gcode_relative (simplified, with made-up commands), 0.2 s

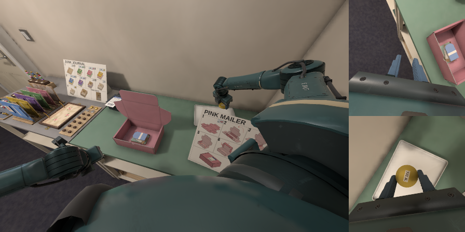R 414 -640 127, 0 -46 -89, -100 3 -1, 54. L 442 128 168, 48 6 -87, 9 -100 -1, 30. Base. Head -33 46. Camera 96 -44 633, 58 -38 -72, -55 -84 0

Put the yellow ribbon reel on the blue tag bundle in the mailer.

T1 G91 G1 X13.5 Y38.8 Z36.3 A-0.2 B0.4 C1.1 S46.5
